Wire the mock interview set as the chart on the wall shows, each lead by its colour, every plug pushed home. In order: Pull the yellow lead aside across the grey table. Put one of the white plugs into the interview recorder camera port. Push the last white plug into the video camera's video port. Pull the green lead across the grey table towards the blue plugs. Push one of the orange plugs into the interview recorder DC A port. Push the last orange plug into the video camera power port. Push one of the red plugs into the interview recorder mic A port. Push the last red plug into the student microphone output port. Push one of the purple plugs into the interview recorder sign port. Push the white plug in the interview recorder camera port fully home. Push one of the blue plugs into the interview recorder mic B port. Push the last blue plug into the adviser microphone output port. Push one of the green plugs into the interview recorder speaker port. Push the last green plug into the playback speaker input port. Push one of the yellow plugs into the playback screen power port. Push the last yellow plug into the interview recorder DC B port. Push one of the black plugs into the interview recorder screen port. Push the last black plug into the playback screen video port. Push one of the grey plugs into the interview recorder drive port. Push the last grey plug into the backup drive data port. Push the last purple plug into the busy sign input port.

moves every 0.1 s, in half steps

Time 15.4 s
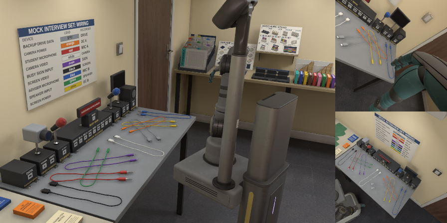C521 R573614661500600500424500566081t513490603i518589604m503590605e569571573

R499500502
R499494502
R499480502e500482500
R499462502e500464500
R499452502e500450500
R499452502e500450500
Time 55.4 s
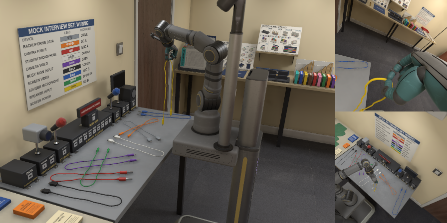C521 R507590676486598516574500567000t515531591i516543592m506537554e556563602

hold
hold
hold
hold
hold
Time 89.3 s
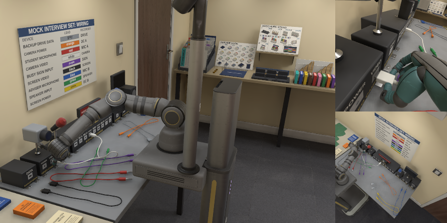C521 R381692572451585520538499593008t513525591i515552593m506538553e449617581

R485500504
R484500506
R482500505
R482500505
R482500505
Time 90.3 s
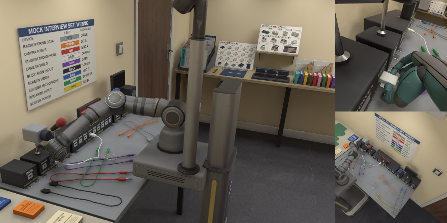C521 R378692572451585520537499593008t513525590i515553593m506538552e448619580

hold
R497500501
R503500497
R505500498
hold
hold
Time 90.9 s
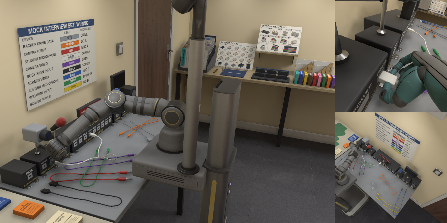C521 R379692572451585520537499593008t515525591i515552593m506538552e448618580

hold
hold
R500498500
hold
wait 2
Rt502510496i502489494
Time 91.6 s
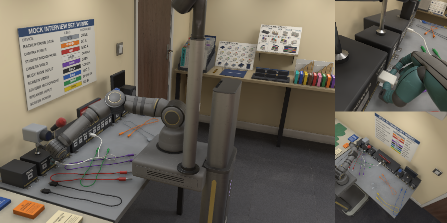C521 R379692572451585520537499593008t516524591i516552593m506538552e448618580

Rt500500499i500499500
Rt500499500i500501500
R500498500t499498500i499502500
Rt500497500i500502499
Rt500497501i500502500
Rt499495500i499507499m500499504
Rt499498500i499506499m500499505
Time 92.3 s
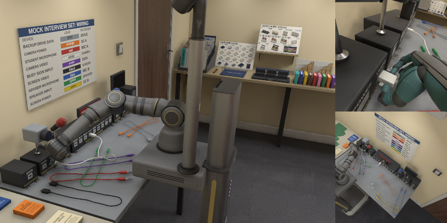C521 R379692572451585520537499593015t515520591i515557593m506537553e448618580

Ri499503499m500500506
Rm500500505
Rm500500505
hold
R502498501
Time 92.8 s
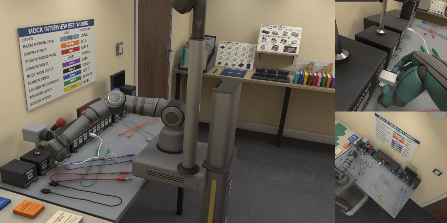C521 R379692572451585520537499593017t514519591i514560592m506537562e448618580

hold
R506486501
R514470498
R533452495498506499500
R556442497498516499500e512458527
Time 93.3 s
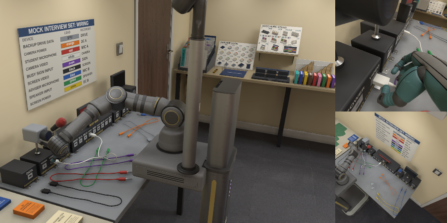C521 R382687571451585521539500592017t514519591i514560592m506537562e449614582

R584440503499530497500
R608444505498542495500e519444522
R621452504498552495500e523428502
R627460500498560495500e526424490
R622468498496564494500e523442493
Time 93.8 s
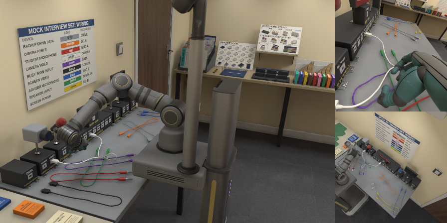C521 R408676571463586534569501573017t514519591i514560592m506537562e454600585

R613476492496566494500e520458496
R601482486494568493500e516470498
R590486479495568496500
R579488470494566495500
R571492464493566497500
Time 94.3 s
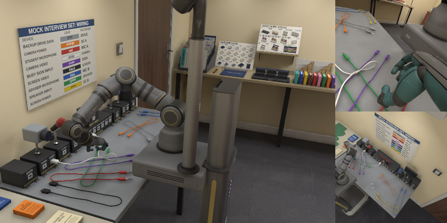C521 R428672568483588544594500535017t514519591i514560592m506537562e458593585

R564494456493566497500
R555498450494566499500e501508518
R544498445494566499500e498512519
R534502443494566499500
R522502442492566499500
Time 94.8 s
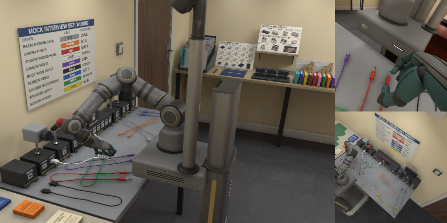C521 R441671556506590542599501485017t514519591i514560592m506537562e458594588

R508506438493564501500e494522519
R492508439492564503500e489538528
R477510444492566503500e486552535
R458516448492566503500e485560533
R437520454494564504500e482570525
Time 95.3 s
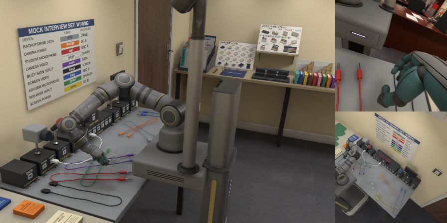C521 R438674541524593529576500436017t514519591i514560592m506537562e456602594

R421528462496560505500e480580515
R410534475496554505500e481584507
R413542485496544505500e482574492
R426546493497532503500
R447546496499520502500
